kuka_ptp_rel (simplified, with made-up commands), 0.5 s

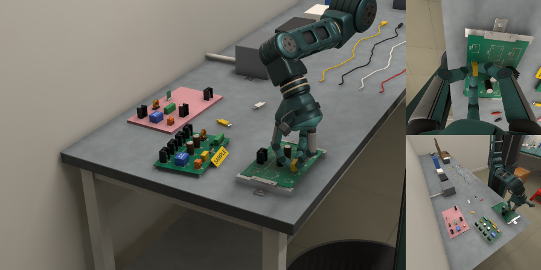R joints -61 0 92 39 -85 99, 173 305 49, 1 0 -100, 78 -63 1, 11, tips 0 -9 152, 15 8 154, -13 7 152. Torso joints 811. Base. Camera -13 1522 763, 27 -84 -47, -96 -29 -4

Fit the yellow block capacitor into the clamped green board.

PTP_REL {A1 -3.60, A2 -1.78, A3 2.71, A4 -5.01, A5 5.51, A6 7.38}
GRIP(0.0)
